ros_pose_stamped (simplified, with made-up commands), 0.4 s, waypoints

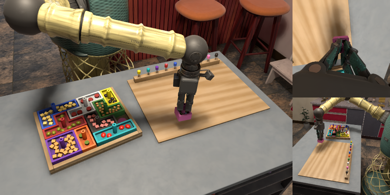R 804 -220 119, 1 0 -100, 61 -79 1, 9. Base. Camera 1128 -777 748, -49 53 -69, 73 69 2
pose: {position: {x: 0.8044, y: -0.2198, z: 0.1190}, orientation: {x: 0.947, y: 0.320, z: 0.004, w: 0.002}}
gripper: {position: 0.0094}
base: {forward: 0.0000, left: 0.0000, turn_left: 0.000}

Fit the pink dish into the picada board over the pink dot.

pose: {position: {x: 0.6834, y: -0.3254, z: 0.1261}, orientation: {x: 0.915, y: 0.404, z: 0.001, w: 0.000}}
gripper: {position: 0.0061}
base: {forward: 0.0001, left: 0.0000, turn_left: 0.001}
